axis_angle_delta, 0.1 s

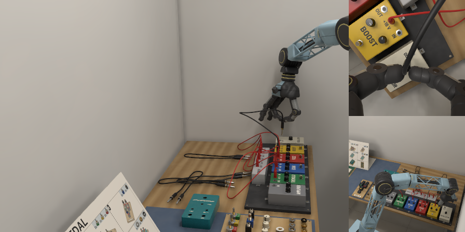R 598 -392 151, 8 15 -99, 90 -44 0, 4, tips 0 -15 159, 30 95 176, 0 12 160, -30 95 176. Base. Camera 241 1500 722, 41 -87 -27, -91 -41 -5

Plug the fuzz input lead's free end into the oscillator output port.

position: 0.0 0.1 -1.1; rotation: -0.91 -0.12 -0.39 0.3; gripper: 0.0; thumb: 0.0 1.3 -0.8; index: 0.0 0.0 0.0; middle: 0.0 -1.9 -1.1; ring: 0.0 0.0 0.0
